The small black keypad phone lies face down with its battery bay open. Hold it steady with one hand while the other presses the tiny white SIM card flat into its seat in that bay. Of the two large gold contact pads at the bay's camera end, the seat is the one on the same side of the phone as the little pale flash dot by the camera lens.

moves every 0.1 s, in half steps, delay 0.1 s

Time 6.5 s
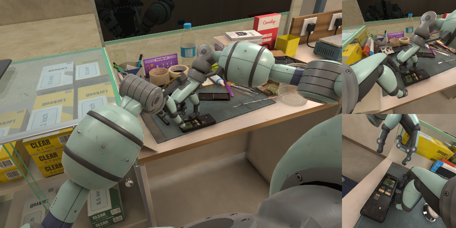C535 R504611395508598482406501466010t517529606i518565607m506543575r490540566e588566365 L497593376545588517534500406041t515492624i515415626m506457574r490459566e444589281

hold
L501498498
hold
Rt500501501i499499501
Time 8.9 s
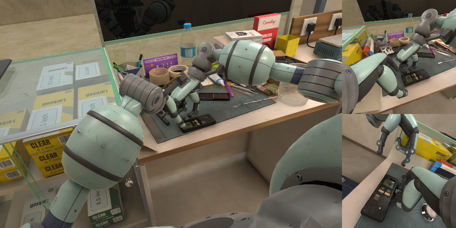C535 R505609396508598482406501467001t518534606i518557608m506544566r490541559e588565365 L497593376545588517534500406041t515492624i515415626m506457574r490459566e444589281

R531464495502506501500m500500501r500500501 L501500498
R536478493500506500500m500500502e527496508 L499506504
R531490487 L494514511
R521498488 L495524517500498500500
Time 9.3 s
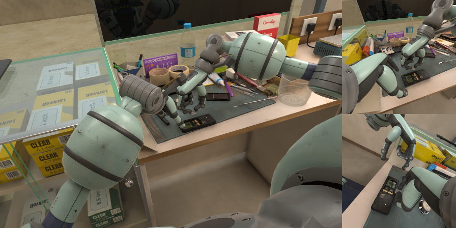C535 R510603395507598482405501470001t517534606i518557608m506544567r490541559e596565367 L497594377545588517534500406041t515492624i515415626m506457574r490459566e444589281

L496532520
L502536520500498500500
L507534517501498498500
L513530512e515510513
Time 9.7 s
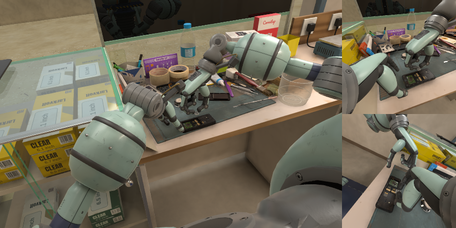C535 R512603394507598482405501470001t517534606i518557608m506544567r490541559e599566368 L496601382545588517535500406041t515492624i515415626m506457574r490459566e446591282

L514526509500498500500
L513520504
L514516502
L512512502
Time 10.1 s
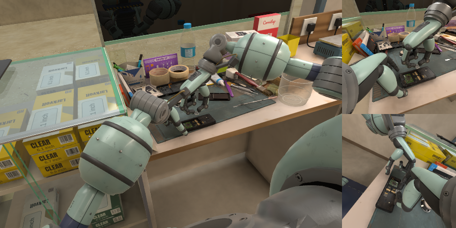C535 R512603394507598482405501470001t517534606i518557608m506544567r490541559e599566368 L499606384545587517536500407041t515492624i515415626m506457574r490459566e448593282

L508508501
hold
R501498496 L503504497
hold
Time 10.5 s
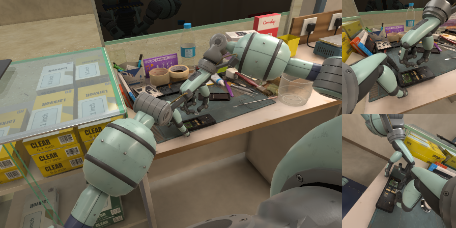C535 R512603394507598482405501470001t517534606i518557608m506544567r490541559e599566368 L500607384545587518537501407041t515492624i515415626m506457574r490459566e449594283

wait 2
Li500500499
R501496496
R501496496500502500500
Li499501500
